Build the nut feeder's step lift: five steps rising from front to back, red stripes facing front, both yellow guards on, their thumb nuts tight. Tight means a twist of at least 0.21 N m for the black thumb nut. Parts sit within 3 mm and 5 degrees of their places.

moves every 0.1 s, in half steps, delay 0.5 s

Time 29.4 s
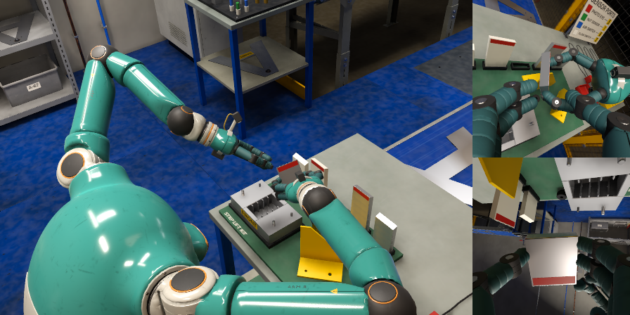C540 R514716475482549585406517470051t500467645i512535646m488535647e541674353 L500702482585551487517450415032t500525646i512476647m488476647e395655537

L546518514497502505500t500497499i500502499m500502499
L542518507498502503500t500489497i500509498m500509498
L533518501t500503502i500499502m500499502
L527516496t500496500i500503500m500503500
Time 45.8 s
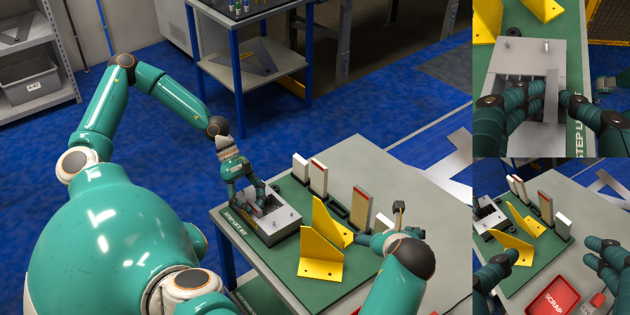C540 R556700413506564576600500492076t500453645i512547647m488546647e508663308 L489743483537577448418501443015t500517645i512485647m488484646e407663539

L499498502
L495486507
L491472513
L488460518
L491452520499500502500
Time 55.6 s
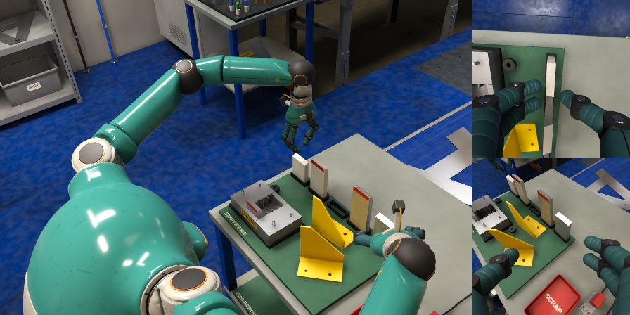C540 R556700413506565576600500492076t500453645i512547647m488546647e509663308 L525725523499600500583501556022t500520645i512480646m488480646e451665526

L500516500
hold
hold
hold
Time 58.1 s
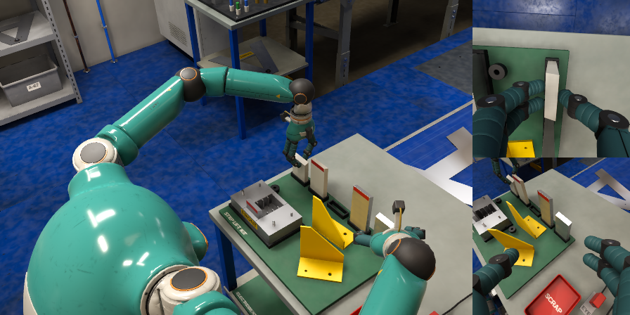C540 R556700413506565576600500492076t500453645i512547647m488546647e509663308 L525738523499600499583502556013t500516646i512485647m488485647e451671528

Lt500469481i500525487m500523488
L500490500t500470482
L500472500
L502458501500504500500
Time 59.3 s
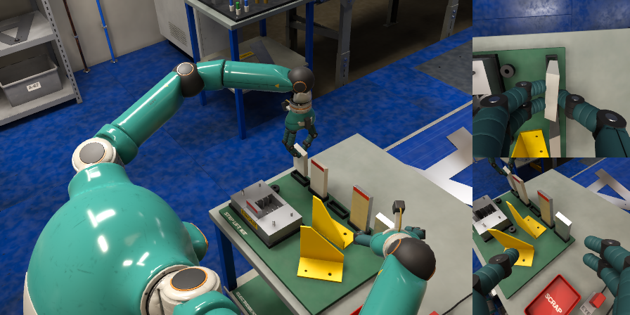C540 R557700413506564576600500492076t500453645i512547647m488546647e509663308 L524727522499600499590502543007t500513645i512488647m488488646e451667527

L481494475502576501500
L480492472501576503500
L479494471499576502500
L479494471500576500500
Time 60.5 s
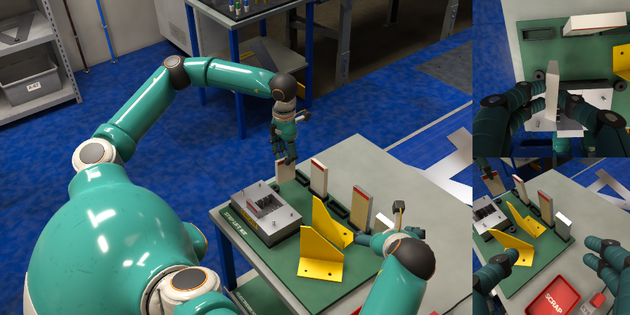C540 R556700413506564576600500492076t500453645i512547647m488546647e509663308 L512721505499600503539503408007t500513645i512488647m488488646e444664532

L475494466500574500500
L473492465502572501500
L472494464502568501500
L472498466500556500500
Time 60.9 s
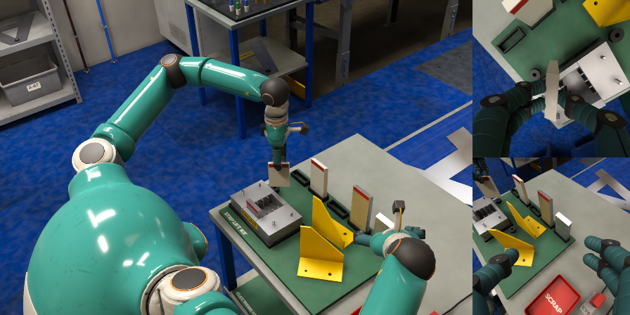C540 R556700413506564576600500492076t500453645i512547647m488546647e509663308 L507720499500600504482504402007t500513645i512488647m488488646e442664533

L476504471500538500500
L477512477500520500500
L479520481e496500502
L483518489
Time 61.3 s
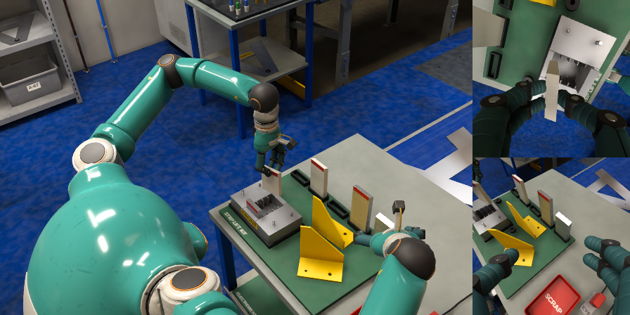C540 R556700413506565576600500492076t500453645i512547647m488546647e509663308 L501719492502600503433504426007t500513645i512488647m488488646e440664534

L490510493
L495506497499500502500
hold
hold
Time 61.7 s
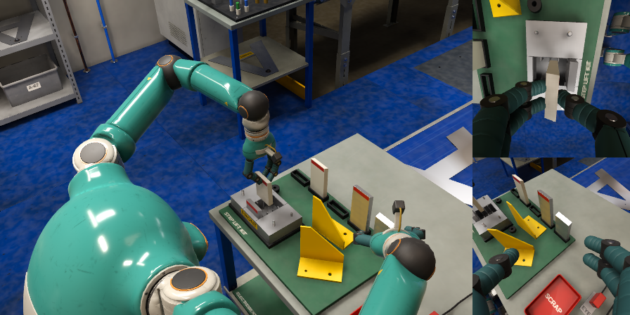C540 R556700413506564576600500492076t500453645i512547647m488546647e509663308 L496721486503600503417504445007t500513645i512488647m488488646e439665535

hold
L498502499
L496508499498500499500
L494510498497500501500t500471483m500524487
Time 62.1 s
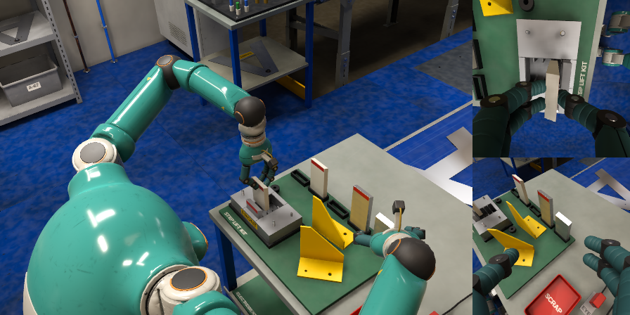C540 R556700413506565576600500492076t500453645i512547647m488546647e509663308 L494723484503600503417504445007t500513645i512488647m488488646e439665535

L494508498
L496510499
L497512501
L500512500
L500510500
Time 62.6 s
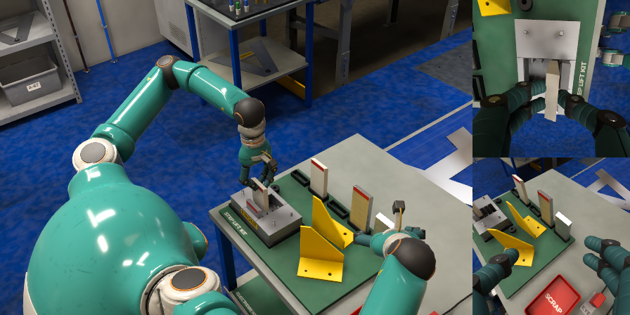C540 R556700413506565576600500492076t500453645i512547647m488546647e509663308 L494724484503600502417503445007t500513645i512488647m488488646e439666535

L500510500
L498510499
L498510499
L500510500
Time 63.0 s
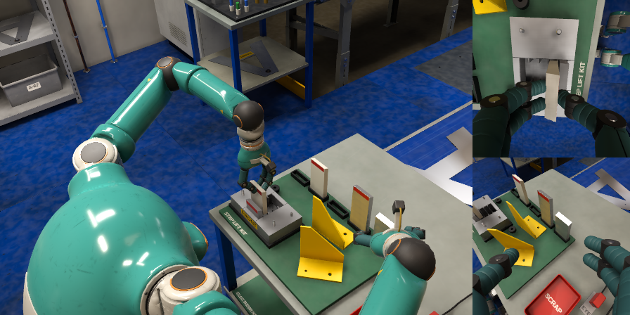C540 R556700413506565576600500492076t500453645i512547647m488546647e509663308 L493726484502600501417503445007t500513645i512488647m488488646e438667536

L500512500
L500512500
L500510500
L500510500
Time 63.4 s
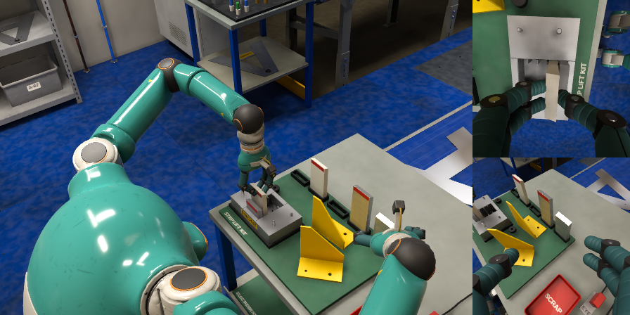C540 R556700413506565576600500492076t500453645i512547647m488546647e509663308 L493729484503600501417503445007t500513645i512488647m488488646e438668536

L498510499
L498512499
L500512500
L500512500
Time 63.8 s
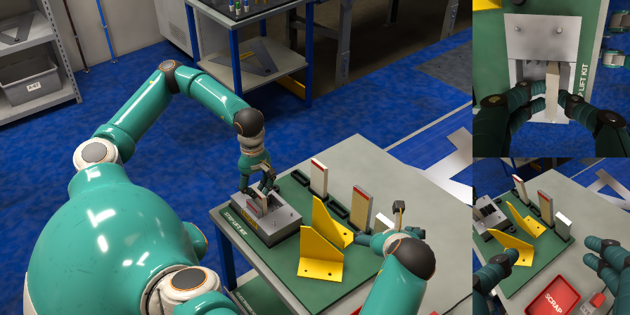C540 R556700413506565576600500492076t500453645i512547647m488546647e509663308 L493731484503600501417503445007t500513645i512488647m488488646e439670536

L498510499
L498510499
L498510499
L498510499
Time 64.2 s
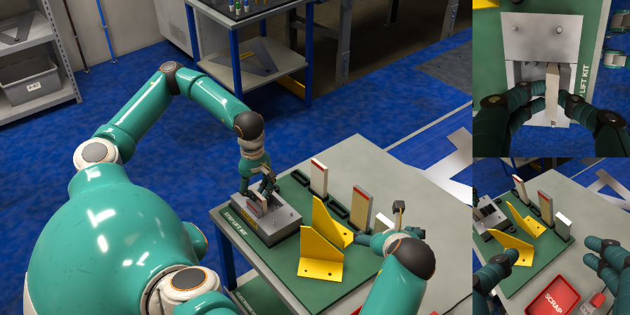C540 R556700413506565576600500492076t500453645i512547647m488546647e509663308 L493734484503600501417503445007t500513645i512488647m488488646e439671537

hold
L500498500
hold
L500500500
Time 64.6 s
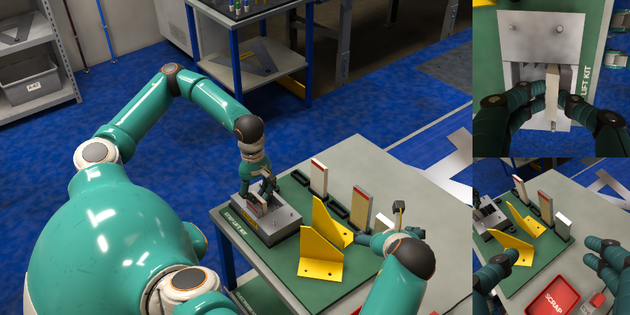C540 R556700413506565576600500492076t500453645i512547647m488546647e509663308 L493736484503600502417503445007t500513645i512488647m488488646e439673537

hold
hold
hold
R506508519493494500500t500509500i500492500m500492500 Lt500485494i500513495m500513495
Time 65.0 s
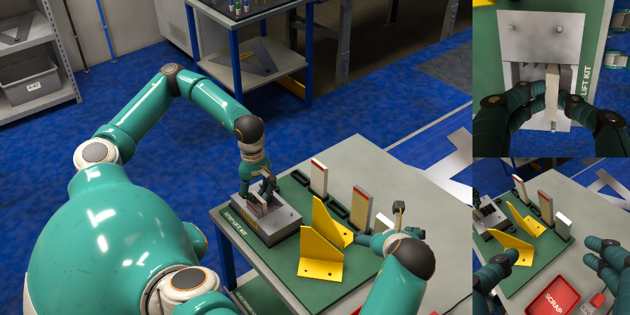C540 R557700413506565576600500492076t500453645i512547647m488546647e509663308 L493736484503600502417503445007t500513645i512488647m488488646e439673537

R513516538483488500500t500512500i500488500m500489500 Lt500499500i500501500m500501500
R519524557473480501500t500512500i500488500m500489500 Lt500501500i500499500m500499500
R524528567462472498500t500512500i500488500m500488500 L500498500t500502500i500498500m500498500
R524528572456468497500t500512500i500488500m500488500 L499480502t500503499i500497499m500497499
R522528571453466494500t500504499i500497499m500496499 L497460505498498499500t500507499i500492499m500494499
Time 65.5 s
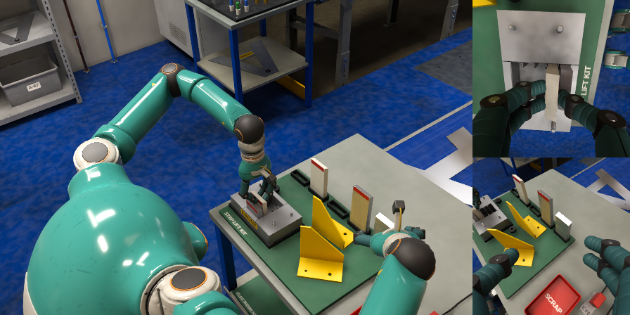C540 R556700413506565576600500492076t500453645i512547647m488546647e509663308 L493736484503600502417503445007t500513645i512488647m488488646e439673537

R520526567452466489500t500514496i500489497m500488497e561492641 L492450519497494498500t500506500m500494500
R520528567454464486500t500502500i500498500m500497500 L486450534493488495500i500495500
R519528568456466482500t500512497i500490498m500490498 L479456559485476490500i500499500
R518532570457468481500t500496502i500500501m500501501 L474462574481466485500
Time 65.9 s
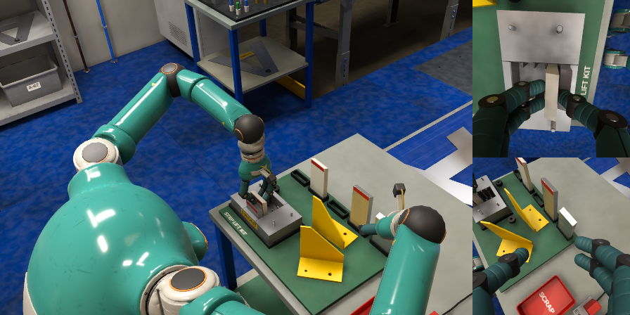C540 R560705424496578562600500507050t500467645i512534647m488534647e525666322 L493736484502600502417503445012t500515645i512486647m488486647e439673537

R517534567464472482500i500501501 L469464578479460481500
R517536557472476484500t500494502 L468464575477458477500
R512540535485486490500 L469468573478456475500e367490511
R506538516496496495500 L470468572482456473500
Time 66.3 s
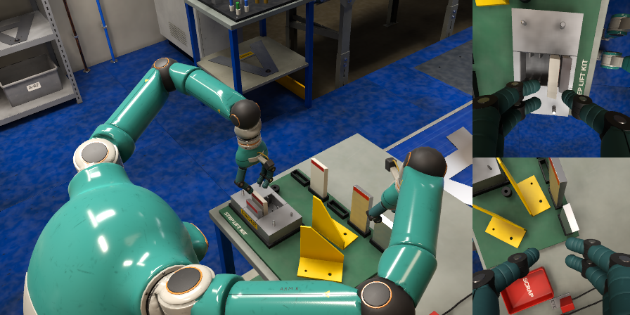C540 R565712438489595530594500534028t500479643i512524645m488523646e539666353 L491726488504600499419503441025t500521645i512479646m488480646e433668539

R503526502 L473466568484454470500
R500510500 L471468567487454469500
L469468571490456469500
L470468572491458470500
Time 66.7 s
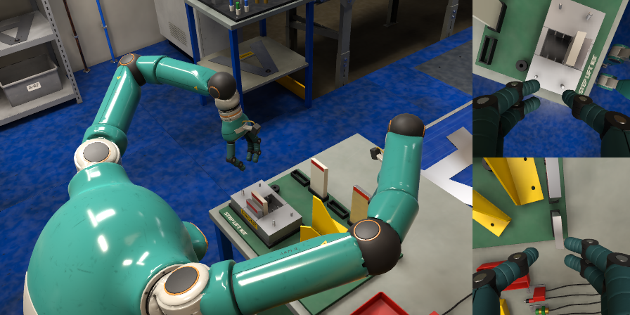C540 R569719451498600502585501553030t500476645i512523646m488523646e541666381 L485718504521597487440502420025t500522645i512479646m488479646e407668546

L470468572493460471500
L471468570496464473500
L477472559499474480500
L482480544501484488500
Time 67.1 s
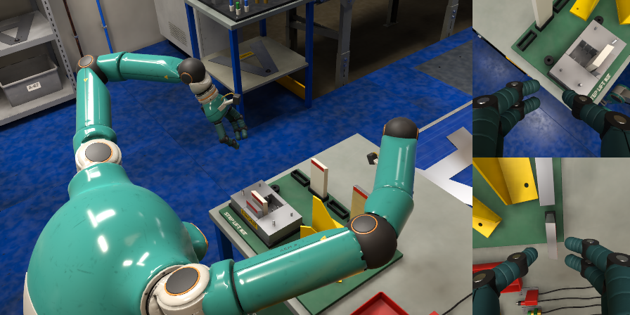C540 R570725453500600500584500555031t500475645i512524646m488524646e541669384 L480711519547588487472501404025t500522645i512479646m488479646e380665544

L491490523502492494500
hold
L502500501
hold
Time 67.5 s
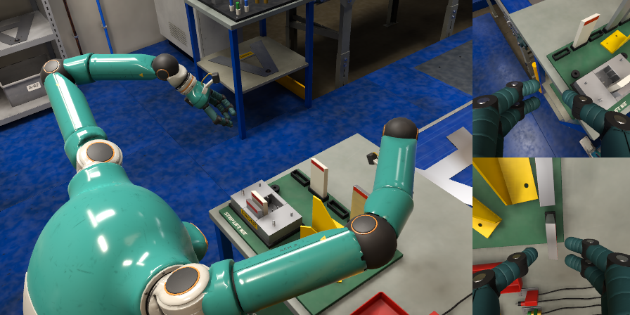C540 R570725453500600500584500555031t500475645i512524646m488524646e541669384 L474703536567575501502499400025t500522645i512479646m488479646e360662535

R502502501t500504500i500496500m500496500
R502516501499498502500t500507498i500495499m500495499
R502532501t500502500i500497500m500497500
R502534501499498502500t500507498i500494499m500494499
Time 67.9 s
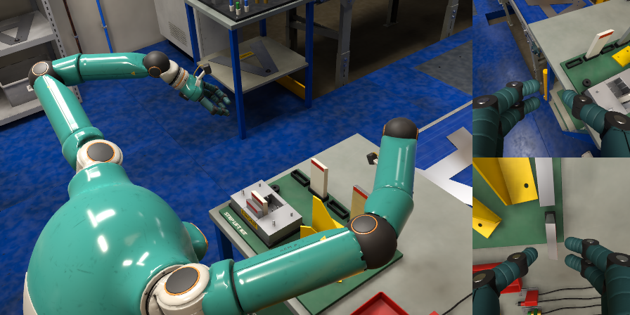C540 R570725453500600500584500555031t500475645i512524646m488524646e541669384 L471700542571570506509500400025t500522645i512479646m488479646e355661531

R502530501t500515494i500488496m500488496
R501528498t500502500i500498500m500498500
R500524500t500493503i500505502m500505502
R500514500t500489505
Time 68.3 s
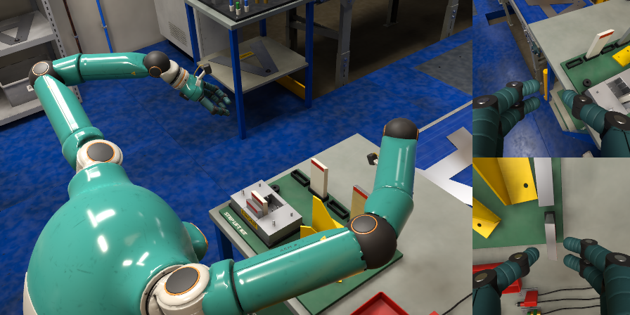C540 R570726453500600500583500555025t500479645i512521646m488521646e541669384 L471700542571570506509500400025t500522645i512479646m488479646e356661532

R498514499t500488505i500504501m500504501 L500502500
Rt500488504
Rt500488504
Rt500488504
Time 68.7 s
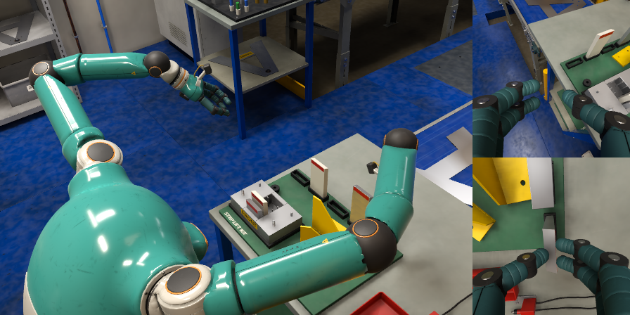C540 R570733453499600499583501556006t500489641i512513644m488513644e542673384 L471700542571571506509500400025t500522645i512479646m488479646e356661532

Rt500496502
Rt500503499
Rt500505499
Rt500504499
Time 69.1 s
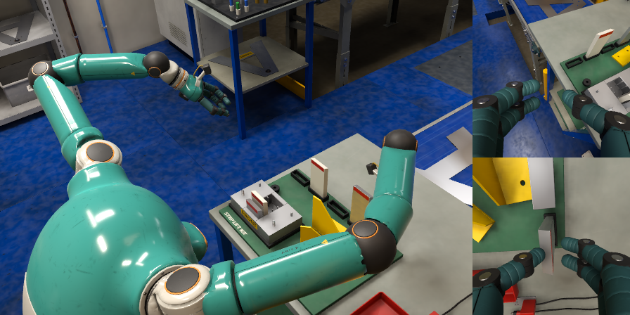C540 R570733453499600500583501556019t500484643i512520647m488520647e542673384 L471700542571570506509500400025t500522645i512479646m488479646e356661532

hold
hold
hold
hold
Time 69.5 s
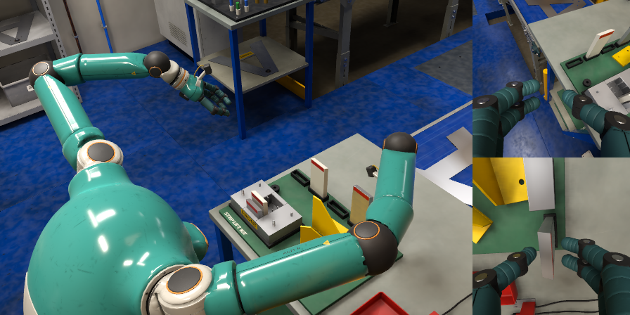C540 R570735453499600499583501556028t500475647i512520647m488520647e542674384 L471700542571570506509500400025t500522645i512479646m488479646e355661531

hold
hold
hold
hold
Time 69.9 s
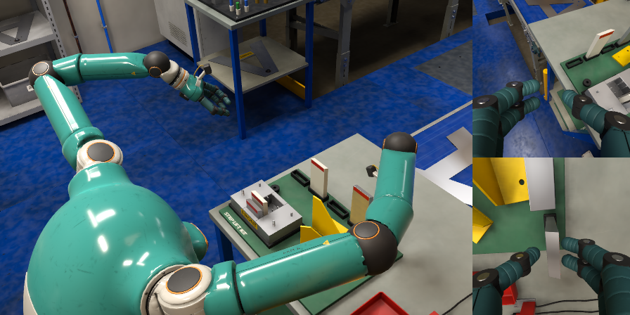C540 R570735453499600500583501556024t500478646i512520647m488520647e542674384 L471700542571570506509500400025t500522645i512479646m488479646e355661531

hold
R498506499499500497500
R497512498
R497512498
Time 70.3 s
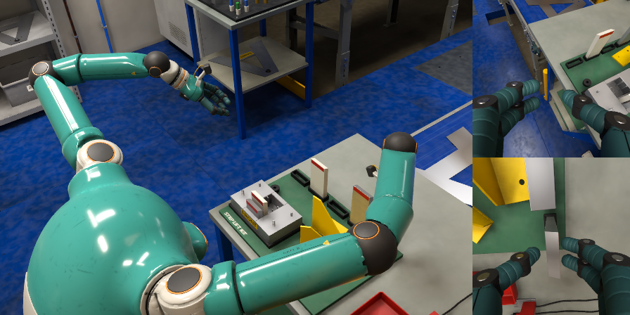C540 R570735453499600500583501556024t500478646i512520647m488520647e542674384 L471700542571570506509500400025t500522645i512479646m488479646e355661531

hold
hold
R500500500
hold
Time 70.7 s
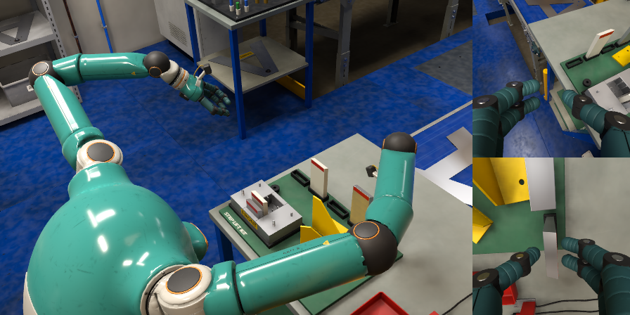C540 R570735453500600499583501556024t500478646i512520647m488520647e542674384 L471700542571570506509500400025t500522645i512479646m488479646e355661531

hold
hold
Rt500506500i500495500m500495500
hold
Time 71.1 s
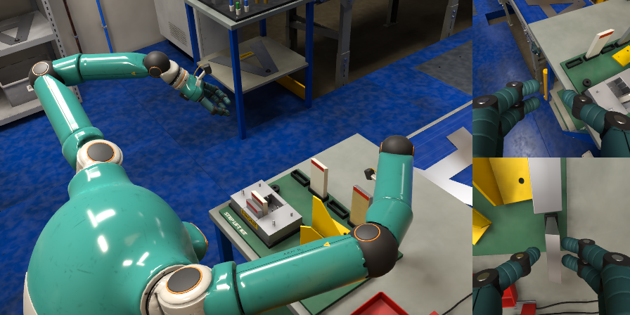C540 R570737453500600499583500556024t500478646i512520647m488520647e542674383 L471700542571570506509500400025t500522645i512479646m488479646e355661531

Rt500506500i500495500m500495500
Rt500506500i500495500m500495500
Rt500506500i500495500m500495500
Rt500501500i500499500m500499500
Rt500512494i500491496m500491496
Rt500523487i500482491m500482491
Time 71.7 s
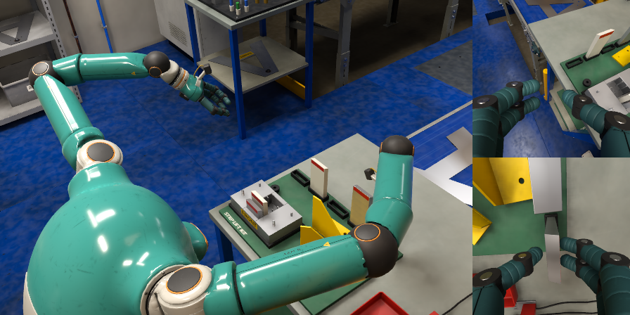C540 R570737453500600499583500556017t500482646i512517647m488517647e542674383 L471700542571570506509500400025t500522645i512479646m488479646e355661531

Rt500530481i500476488m500476488
Rt500529482
R500490500m500476488
R498472499
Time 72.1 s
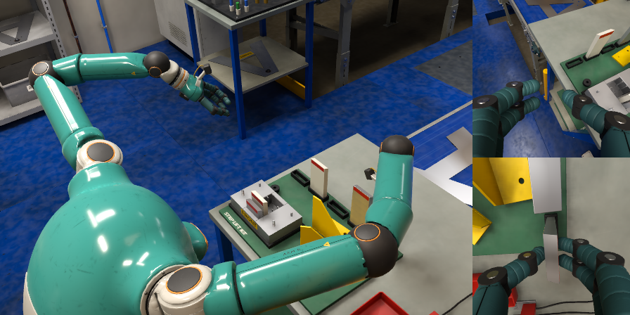C540 R570737453500600499583500556011t500486646i512514647m488514647e542674383 L471700542571570506509500400025t500522645i512479646m488479646e355661531

R500450500501504498500
R497438501501512498500
R497428501500522500500
R497418501500534500500e488460507
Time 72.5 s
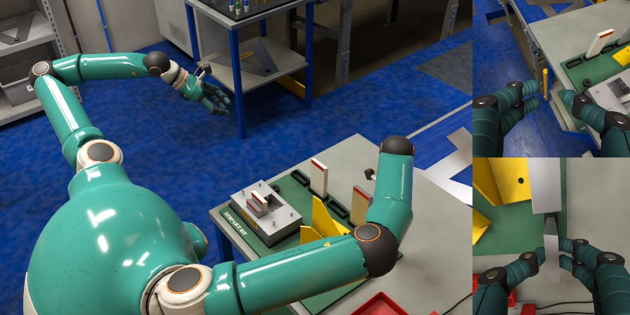C540 R570737453500600499583500556007t500488645i512513646m488513646e542674383 L471700542571571506509500400025t500522645i512479646m488479646e355661531

R497414501500546500500e486456510
R498416499502552501500e486458510
R497420501502554501500e485462511
R496422502500556500500e482460516
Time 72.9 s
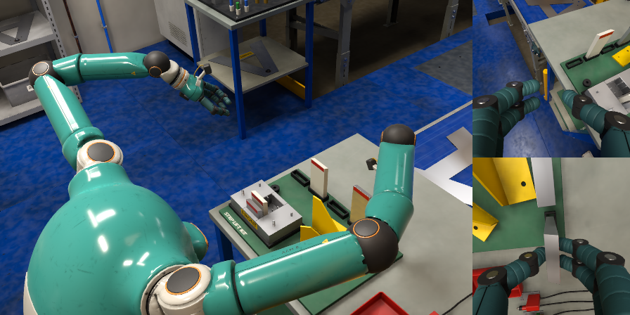C540 R570727453501600500586499551007t500488645i512513646m488513646e541671383 L471700542571570506509500400025t500522645i512479646m488479646e355661531

R489430505500560500500
R482442509500566500500
R472458517498568499500
R464470521498568499500
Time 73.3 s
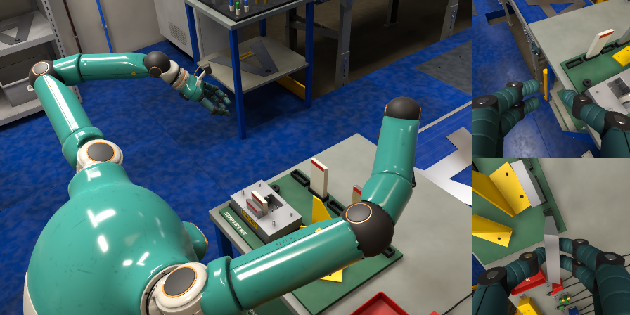C540 R570709453500600500598500518007t500488645i512513646m488513646e539662385 L471701542571571506509500400025t500522645i512479646m488479646e355661531

R454484524501568498500
R449494528501566498500
R445502530500564500500
R444506532500564500500
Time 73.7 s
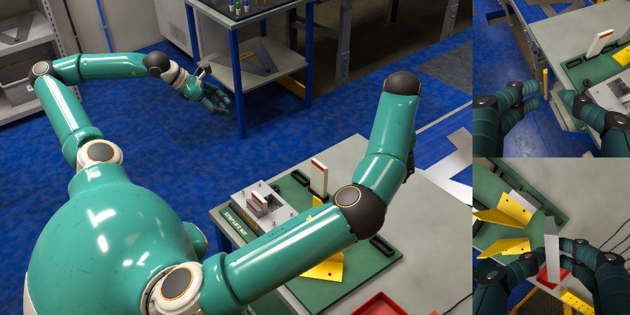C540 R567696454501600499596499471007t500488645i512513646m488513646e535655388 L471700542571571506509500400025t500522645i512479646m488479646e355661531

R444506532500564500500
R444506532502562501500e488486518
R444506532501562503500e484484520
R443508531499564502500e485488526
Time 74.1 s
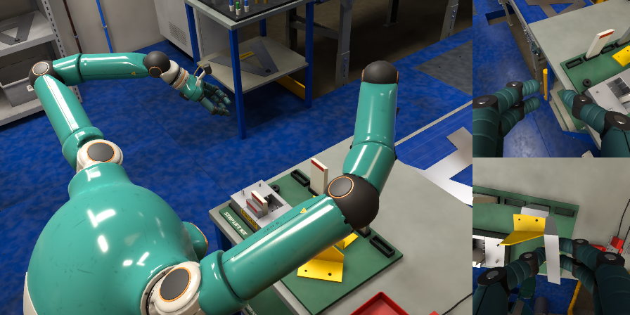C540 R557694460501600498570498429007t500488645i512513646m488513646e533651391 L471700542571571506509500400025t500522645i512479646m488479646e355661531

R441508533500562500500e485488526
R443510534500562500500e484490528
R441504533500560500500e481488528
R439508533499560502500e477488530 Le501498498
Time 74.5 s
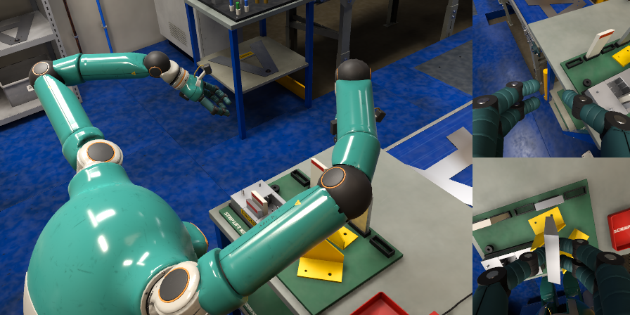C540 R545697467501600498530498404007t500488645i512513646m488513646e531649394 L471700542571571506509500400025t500522645i512479646m488479646e355661531

R437508535501560503500t500528484i500476488e474486531 Le501510503
R436508536502558501500e474488531
R434506537500556500500e470488533 L501496498500500500500
R431510538499554502500e467490538
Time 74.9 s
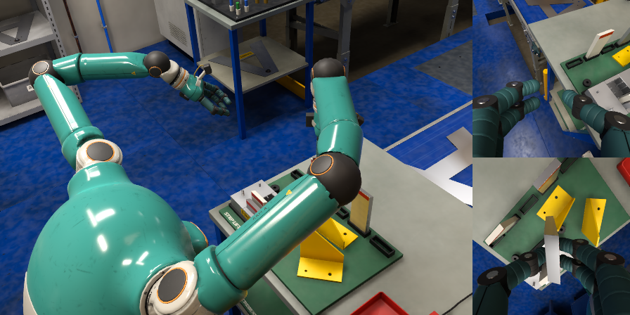C540 R532699474499600497483497402007t500488645i512513646m488513646e527647400 L471700542571570506509500400025t500522645i512479646m488479646e355661531

R436512536502548501500
R447516532502542501500
R457528524499530502500
R468542519500514500500
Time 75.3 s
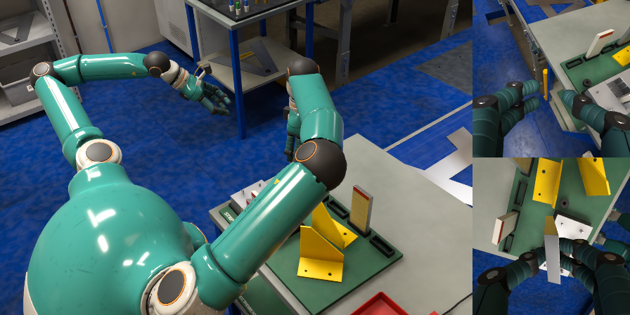C540 R518702482498600498443497418007t500488645i512513646m488513646e522644407 L471701542570571506509500400025t500522645i512479646m488479646e355662532

R477554509
R484556499
R486546493
R483532489
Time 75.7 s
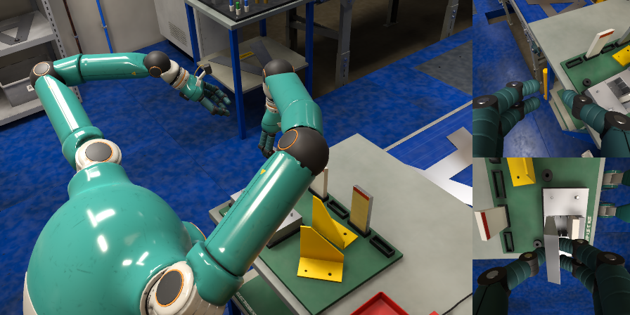C540 R505706489497600498418496442007t500488645i512513646m488513646e516643414 L471701542570571506509500400025t500522645i512479646m488479646e356662532

R486518488
R492508494
hold
R498498499
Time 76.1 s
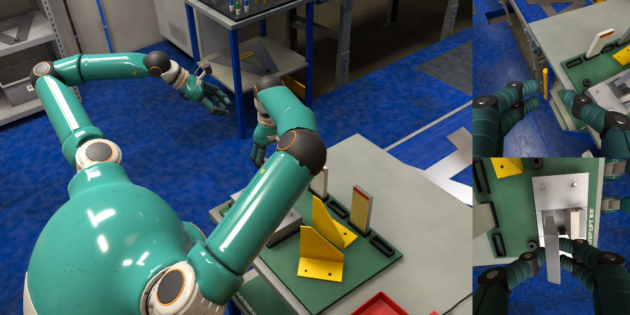C540 R500718490497600498416496445007t500488645i512513646m488513646e515647418 L472701542570571506509500400025t500522645i512479646m488479646e356662532

hold
hold
hold
R499494497
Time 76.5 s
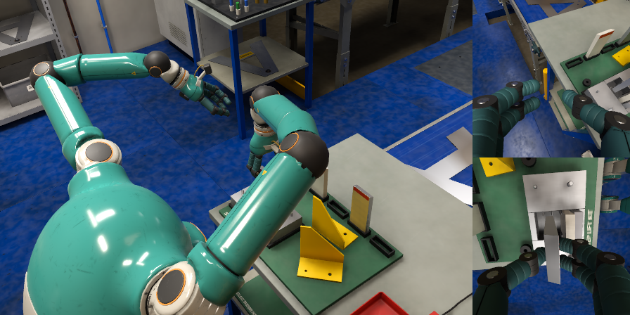C540 R498723488497600498416496445007t500488645i512513646m488513646e516648418 L471700542570571506509500400025t500522645i512479646m488479646e356662532

R496496495
R494498491
R494500491497500501500
R494498491497498501500
R492498490
